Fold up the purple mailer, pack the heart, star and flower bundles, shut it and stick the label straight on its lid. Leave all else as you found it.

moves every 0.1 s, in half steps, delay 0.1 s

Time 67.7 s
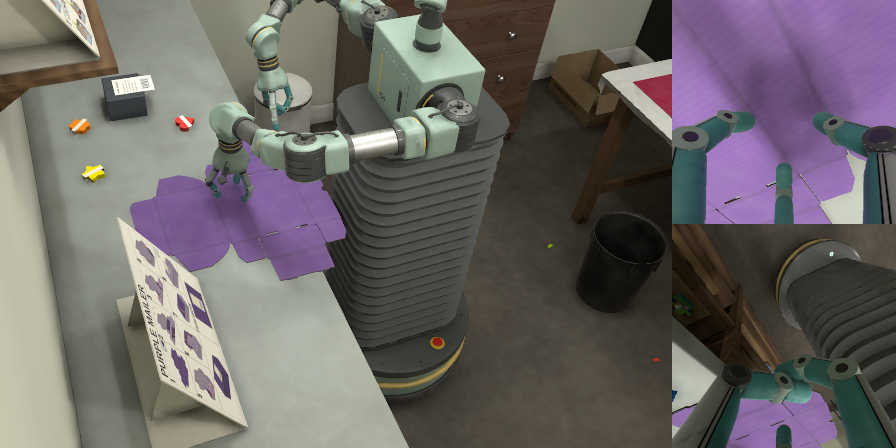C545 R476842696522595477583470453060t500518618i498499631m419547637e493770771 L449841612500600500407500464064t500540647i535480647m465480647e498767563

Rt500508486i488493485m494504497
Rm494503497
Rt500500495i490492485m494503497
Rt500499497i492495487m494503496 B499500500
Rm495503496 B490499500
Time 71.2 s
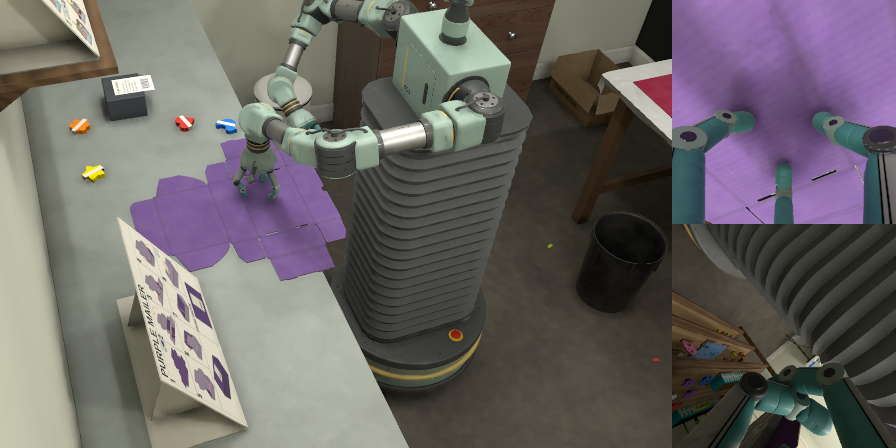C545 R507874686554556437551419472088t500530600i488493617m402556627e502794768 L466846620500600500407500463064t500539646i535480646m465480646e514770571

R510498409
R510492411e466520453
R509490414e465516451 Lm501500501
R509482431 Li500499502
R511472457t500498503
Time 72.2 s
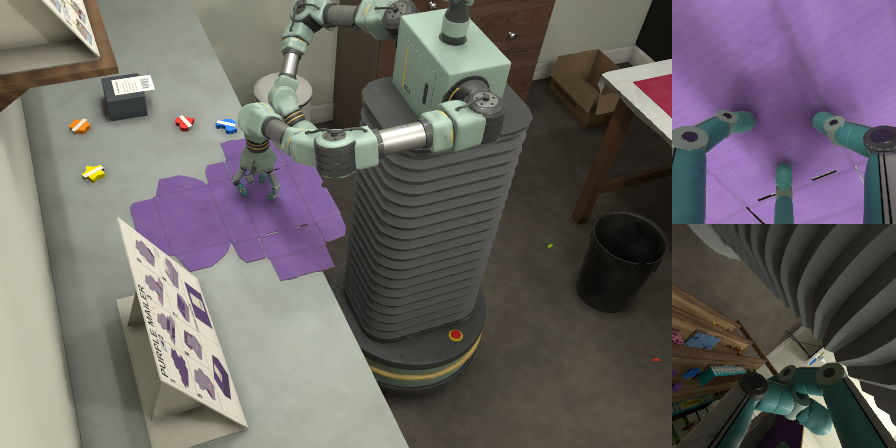C545 R509865667553557437551419470087t500530600i488493617m404553629e495794760 L466846620500600500407500463064t500540646i535480646m465480646e514770571

R446406500538494532500m503505499 Li501499502
R432410502548492542500m500509496 L505520496498500501500
R428420500553492546500m496510493
R431432501553490543500m492508491
R431438501554490540500m489503490
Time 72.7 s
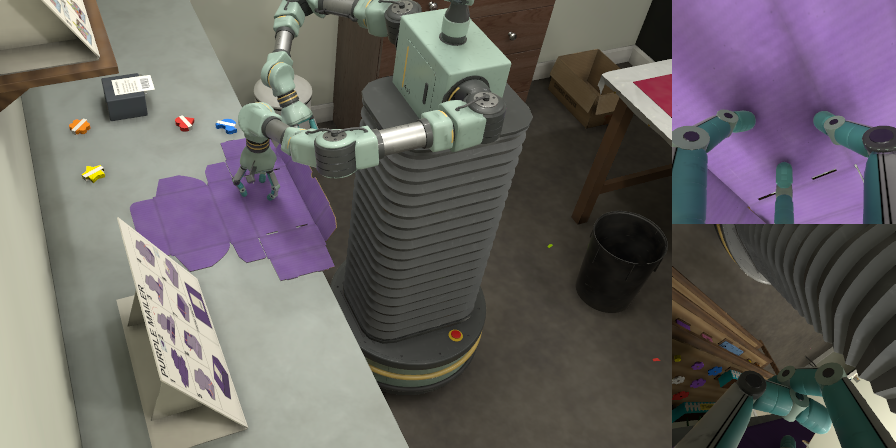C545 R498850669541582460568443453085t500529599i488492617m410559631e487776756 L466845620500600501407500463064t500541647i535481647m466480647e514770571

R432444498550488538500m487498491 Li501498502
R431452493549486536500m486494491
R430458489547484535500m488493493 Lm500500501
R431462486547482535500m490492495e450420388 Lt500500499i501497501m500499500
R421468480554478537500m494494497
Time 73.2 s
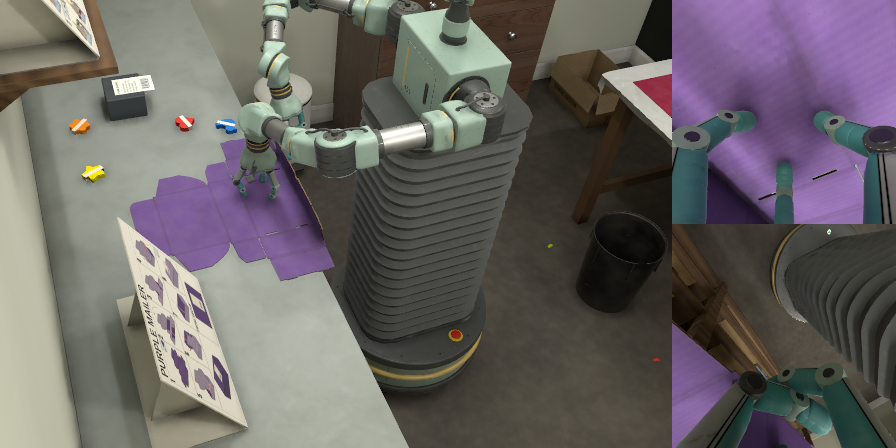C545 R485842669523597492583476449089t500529600i487492616m400553626e477763740 L466845620500600500407501463064t500541647i534481647m465480647e514770571

R414472474562472541500m500496501
R439470480552476534500m503502501 L503520498
R485464496532488521500m508506503
R527474513505502504500t500498502m511508504 Lm501500501
R552496521485514489500m510508502 Lt500499501i502497502
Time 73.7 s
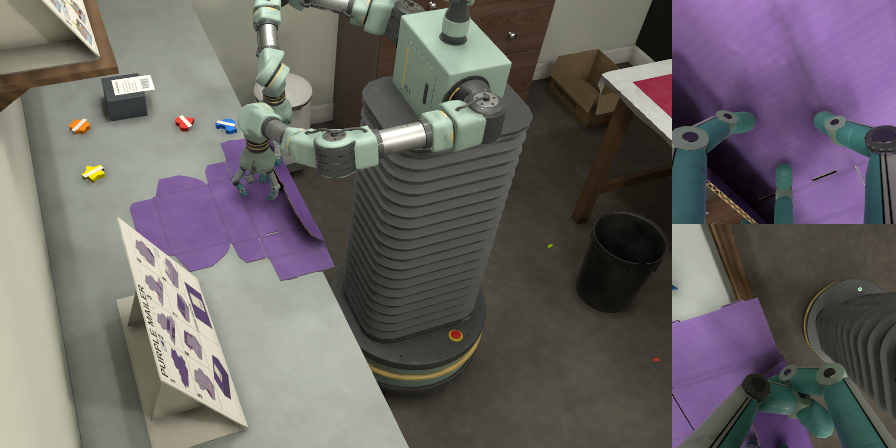C545 R477836667504598519591504458087t500530598i488493618m406558628e472750721 L466846620501600500407501463065t500540646i534480646m465480646e514770571

R562514524470520480500t500498503m505505501 Lt500499500i499500501m502501500
R564526523465522476500m495498498 Lt500495499i494504499m507504499
R574540520456524470500t500499504m488492496 Lt500494499i492505499m509505499
R587554521450526465500t500499505m488492496 Li492504499m508504499
R580522528454522467500m489493494 Lt500498500i494503500m506503500
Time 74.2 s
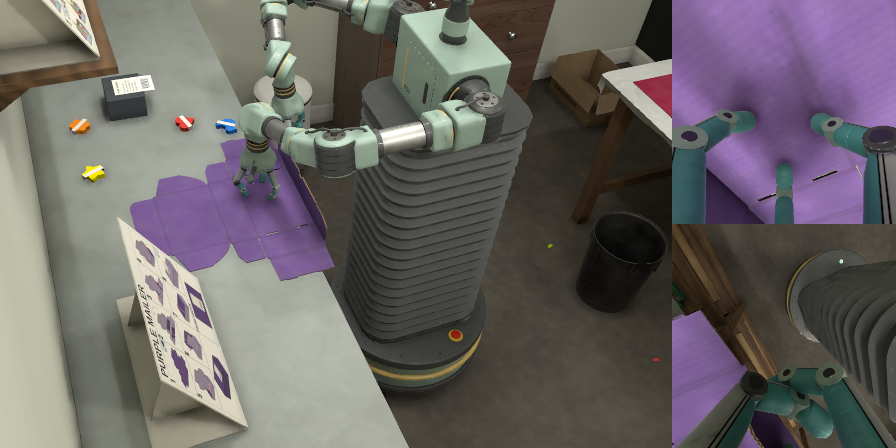C545 R488840671518598498584483449088t500529598i488492617m404558627e475758736 L466846620501600500407501463060t500536646i534481646m466481646e514770571

R555464539469516478500m491493495 Li496502500m503501500
R530434535m500498500 Lt500501501i497501501m500500501
R514442522m503505500 Lt500502501i498501501m499500501
Rt500499503m507507503 Li499500501m499499501
Rm505504502 Lt500503501m498499501
